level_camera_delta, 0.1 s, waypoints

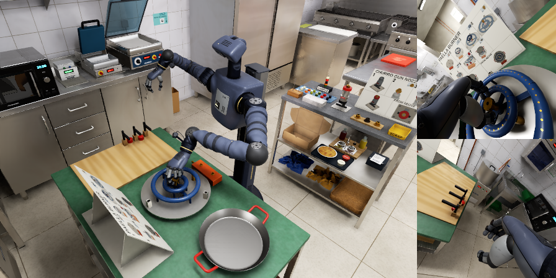R -319 722 1520, 0 100 0, -86 0 -50, 36, tips 15 22 124, 21 72 125, 4 73 126, -13 73 122, -28 75 110. L -138 861 871, 0 98 -21, 65 16 74, 36, tips 15 -21 124, 23 -72 126, 6 -72 125, -10 -40 66, -21 -39 59. Base. Camera 1819, 1 59 81, 100 -2 0

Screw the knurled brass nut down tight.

R499500500500500500501t500499500i500499500m500500500l500500500 L501500500519460503501t500499500r500500500l500500500 B500500500
